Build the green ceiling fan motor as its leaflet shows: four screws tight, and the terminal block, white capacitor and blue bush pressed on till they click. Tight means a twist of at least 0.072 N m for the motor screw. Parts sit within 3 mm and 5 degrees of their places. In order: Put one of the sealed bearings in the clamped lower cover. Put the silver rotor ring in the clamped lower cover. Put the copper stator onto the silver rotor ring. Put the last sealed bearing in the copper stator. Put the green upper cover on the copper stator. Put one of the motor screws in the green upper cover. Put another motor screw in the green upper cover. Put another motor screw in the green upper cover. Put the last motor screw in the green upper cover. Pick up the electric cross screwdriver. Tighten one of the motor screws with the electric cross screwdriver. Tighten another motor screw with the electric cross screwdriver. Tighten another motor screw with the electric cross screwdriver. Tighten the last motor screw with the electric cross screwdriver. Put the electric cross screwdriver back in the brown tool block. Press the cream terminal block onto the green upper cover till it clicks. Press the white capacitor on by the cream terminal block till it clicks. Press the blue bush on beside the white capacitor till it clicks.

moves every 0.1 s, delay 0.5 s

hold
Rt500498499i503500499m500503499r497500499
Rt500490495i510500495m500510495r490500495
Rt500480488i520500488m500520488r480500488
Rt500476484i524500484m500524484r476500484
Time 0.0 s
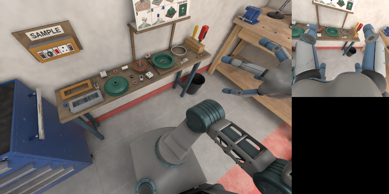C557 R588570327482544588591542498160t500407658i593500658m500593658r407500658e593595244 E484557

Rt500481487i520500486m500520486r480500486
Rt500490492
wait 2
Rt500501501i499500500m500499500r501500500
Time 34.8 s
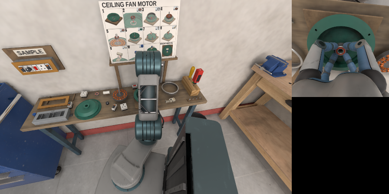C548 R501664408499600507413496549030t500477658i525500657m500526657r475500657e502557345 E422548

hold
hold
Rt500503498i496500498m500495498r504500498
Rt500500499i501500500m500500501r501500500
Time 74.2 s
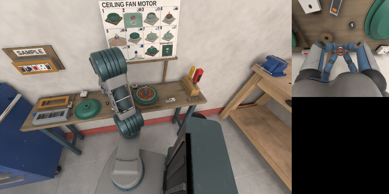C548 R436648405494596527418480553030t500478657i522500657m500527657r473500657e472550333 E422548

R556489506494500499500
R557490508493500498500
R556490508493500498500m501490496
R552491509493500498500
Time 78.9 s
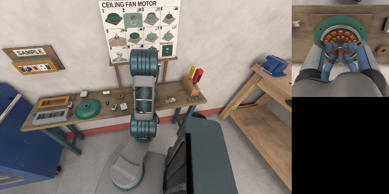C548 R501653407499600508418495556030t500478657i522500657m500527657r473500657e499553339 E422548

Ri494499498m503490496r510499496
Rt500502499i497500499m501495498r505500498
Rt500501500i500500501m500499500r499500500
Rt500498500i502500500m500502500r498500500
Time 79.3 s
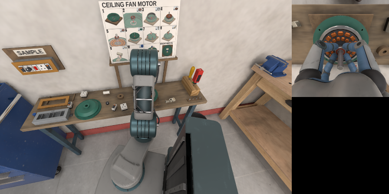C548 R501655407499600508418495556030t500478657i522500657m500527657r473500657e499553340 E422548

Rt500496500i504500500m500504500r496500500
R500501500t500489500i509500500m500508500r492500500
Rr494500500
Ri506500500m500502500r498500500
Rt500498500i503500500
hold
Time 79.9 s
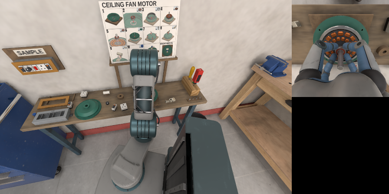C548 R501655407499600508418495556033t500477657i524500657m500529658r471500658e499553340 E422548

hold
R500488500501500501500t500488500i513500500m500511500r488500500
R500476500503500501500t500476500i525500500m500523500r476500500e505495484
R500467500505500501500t500466500i534500500m500534500r466500500
R498465500505500501500t500463500i538500500m500538500r462500500
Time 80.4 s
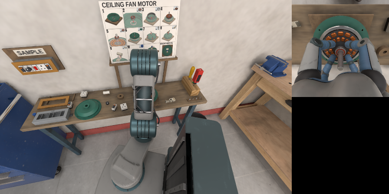C548 R501655407499600508418495556048t500467657i532500657m500534658r466500658e499553340 E422548

R487469497505501501500t500464499i540500499m500540499r460500499
R476476492505502502500t500471497i535500496m500535496r465500496
R463488486505504503500t500480495m500523495
R454499482504505503500t500490497m500511496r489500496
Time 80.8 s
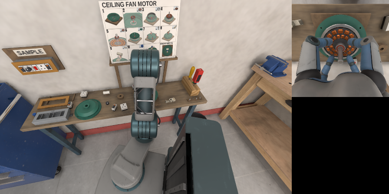C548 R501649408498599511418492556078t500450658i548500658m500548658r452500658e500552337 E422548

R449504479503505503500
R448504479503505503500
R449504479504505503500
R449505479504505503500
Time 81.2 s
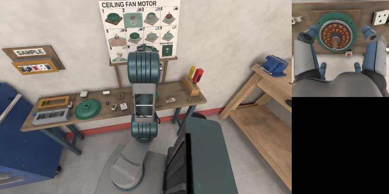C548 R494637406497598519419486557160t500407657i593500657m500593657r407500657e499549327 E422548

R449506479503505502500e492501491
R449506479502506502500
R449507479502506502500
R449507479502505502500
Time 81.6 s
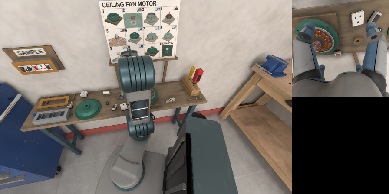C548 R473638397494597525425480562160t500401654i599500654m500599654r401500654e493548317 E422548

R449508479502505501500
R449509480502505501500
R449509480502505500500
R450510480501506500500
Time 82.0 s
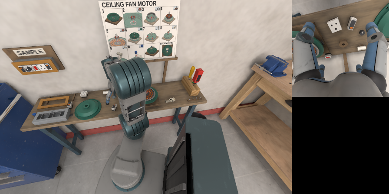C548 R452641389494595530431474568160t500401654i599500654m500600654r400500654e489548313 E422548

R450510480501506500500
R449511480501506500500
R450511480501505500500
R454510481501505501500
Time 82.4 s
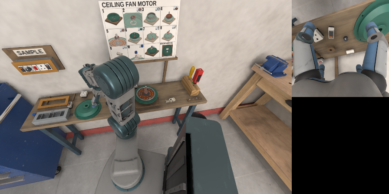C548 R430644380495594533437471572160t500401654i599500654m500600654r400500654e480548314 E422548

R462508484501504501500
R471506488500503500500
R480504492500502500500
R488502496
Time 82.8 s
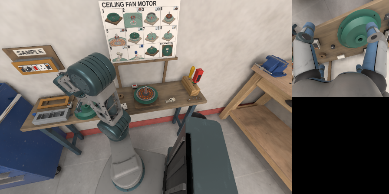C548 R410649372498594535444470577160t500401654i599500654m500600654r400500654e463548317 E422548

R495501498
hold
hold
hold
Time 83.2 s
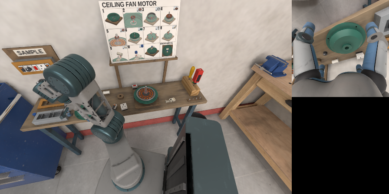C548 R395652366500594535448470580160t500401654i599500654m500600654r400500654e447549317 E422548

hold
hold
hold
hold
R499503506497499500500
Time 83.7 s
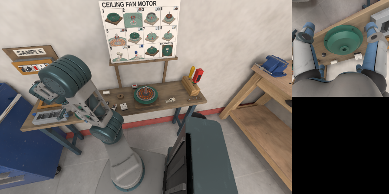C548 R393652365500593536449469580160t500401654i599500654m500600654r400500654e444550317 E422548

R498507512493497499500
R498512518489494499500
R497514522486492499500
R497515525484492499500
R496516525484492499500
R497519521487493499500
R498521516491495499500
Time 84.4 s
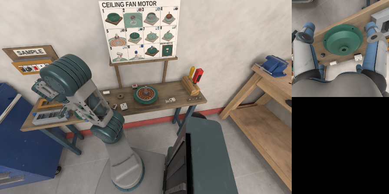C548 R392654367500595532447473581160t500401654i599500654m500600654r400500654e443550319 E422548

R499521509495497500500
R500518503
R501513500
R500510500
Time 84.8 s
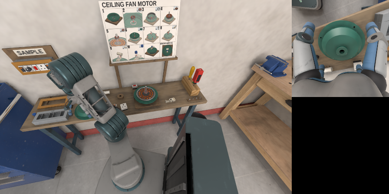C548 R391660376500599511438492578160t500401654i599500654m500600654r400500654e438555332 E422548

hold
R500502500
hold
hold
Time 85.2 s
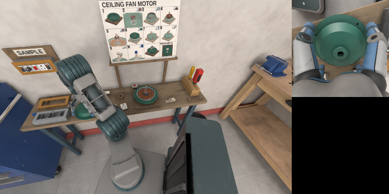C548 R390668380501600501434500575160t500401654i599500654m500600654r400500654e434561341 E422548

hold
hold
R500501500
hold
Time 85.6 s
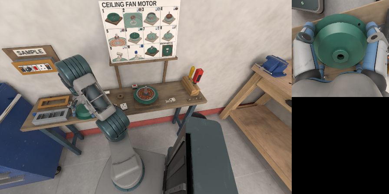C548 R390671381500600502434499575160t500401654i600500654m500600654r400500654e433562342 E422548

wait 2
Rt500513503i487500503m500488503r511500503
hold
Rt500509503i489500503m500491503r509500503
Rt500508501i489500502m500487501r513500501
Rt500508501m500498501r507500501
Rt500507501r501500501
Rt500505502i491500503m500492503r507500503
Rt500511503i482500504m500479504r519500504
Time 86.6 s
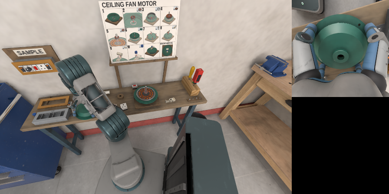C548 R390671380500600501434499575160t500408656i594500655m500592656r407500656e433562342 E422548

Rt500518504i472500505m500469504r529500504
Rt500520504i469500505m500468504r531500504
hold
Rm500470504
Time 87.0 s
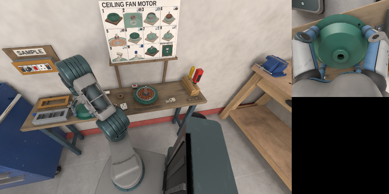C548 R390671380500600501434499575158t500413656i589500656m500590656r412500656e433562342 E422548

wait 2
R501490500
R504478499
R515468496502500501500e525483486
R529466491503500501500e536479481
R540472488504500501500e542479477
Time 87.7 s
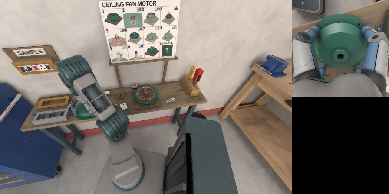C548 R390671381500600501434499575154t500414657i587500657m500587657r414500657e433562342 E422548

R545479486504500501500e544481475
R547482485504500501500i470501505r529501504e545485474
R547482485504500500500e547488473
R547483485503500500500i470501505r529501504e547493471
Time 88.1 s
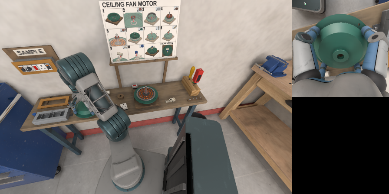C548 R395662379500600503434498575154t500414657i587500657m500587657r414500657e438558339 E422548

R548483487503500501500i470501505r529501504e547496470
R549483491503500501500i470501505r529501504e547500470
R549482494503500500500i470502505r529502504
R549483499502500500500i470502505r529502504
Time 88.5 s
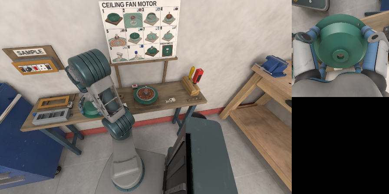C548 R413653374498600509434492575154t500414657i587500657m500587657r414500657e457550328 E422548

R548483503502500500500i470502505r530502504
R549484509i470502505m499470505r530502504
R548484514i470502504m499470504r529502504
R546485519i470502504m499470504r529502504
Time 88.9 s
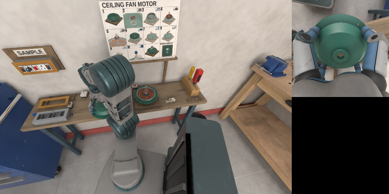C548 R433647369496599515434487574154t500414657i587500657m500587657r414500657e477548315 E422548

R544485523i470502504m499470504r529502504
R542486527i470502504m499470504r529502504
R540488531i470502504m499470504r529502504
R539489533500501499500i470502504m499470504r529502504
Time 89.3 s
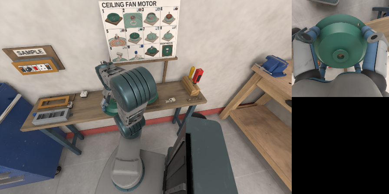C548 R453640371496598517434484573154t500414657i587500657m500587657r414500657e492550304 E422548

R537489534499501499500i470502504m499470504r529502504
R537488535499500499500i470502504m499470504r529502504
R537489535499500499500i470503504m499470504r529503504
R537489534i470503504m499470504r529503504
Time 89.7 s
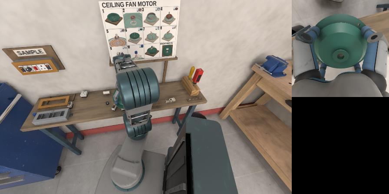C548 R472635381496599516434485573154t500414657i587500657m500587657r414500657e495550304 E422548

R535492532499501499500i470503504m499470504r529503504
R526507524i470503504m499469504r529503504e510505527
R514523514499500499500i471503504m499469504r529503504
R504527505497500499500i471503504m499469504r529503504
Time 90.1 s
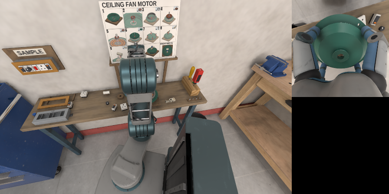C548 R488630396497599514433487573154t500414657i587500657m500587657r414500657e495548315 E422548

R500524502496500498500i471503504m498469504r529503504
R499518501496500498500i471503504m498469504r529503504
R499512500497500499500i471503504m498469504r529503504
R499505500i471503504m498469504r529503504
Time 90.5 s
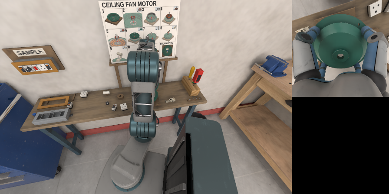C548 R500631407497599512434489574154t500414657i587500657m500587657r414500657e498550328 E422548

Ri471503504m498469504r529503504
R500498499500500500500i471503504m498469504r529503504
R500498499i471503504m498469504r529504504
Ri471504504m498469504r529504504
